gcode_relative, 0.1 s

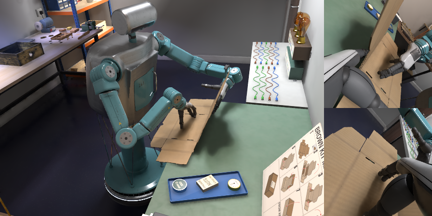R 416 -29 782, 14 -1 -99, 12 99 0, 96, tips 15 -12 123, 21 106 124, 5 102 126. L 453 128 851, -85 -49 -16, -51 75 42, 96, tips 16 27 116, 27 -142 99, 4 -153 102. Base. Camera 897 -1081 1582, -44 73 -52, 88 47 -8

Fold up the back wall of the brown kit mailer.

T1 G91 G1 X2.5 Y0.3 Z-0.8 A0.3 B-2.6 C3.1 S96.0
T1 M100 (middle) 0.3 1.0 -0.3
T2 G91 G1 X-5.4 Y-0.6 Z0.3 A0.2 B-1.4 C-0.3 S96.0
T2 M100 (index) 0.1 -3.0 -4.2
